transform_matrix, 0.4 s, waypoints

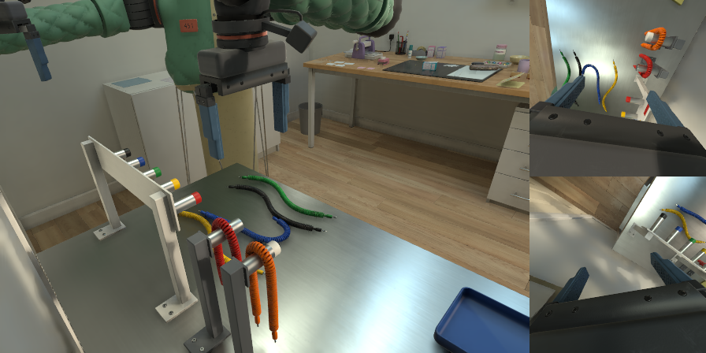R 797 -238 367, 0 0 -100, 0 100 0, 110. L 981 216 300, 0 0 -100, 70 -72 0, 110. Camera 1420 258 479, -87 -5 -49, -2 100 -6
right matrix: -1.000 0.001 -0.002 0.797 0.001 1.000 -0.001 -0.238 0.002 -0.001 -1.000 0.367; gripper: 0.110
left matrix: 0.718 0.696 -0.001 0.981 0.696 -0.718 0.001 0.216 0.000 -0.001 -1.000 0.300; gripper: 0.110

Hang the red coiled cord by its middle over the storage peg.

done
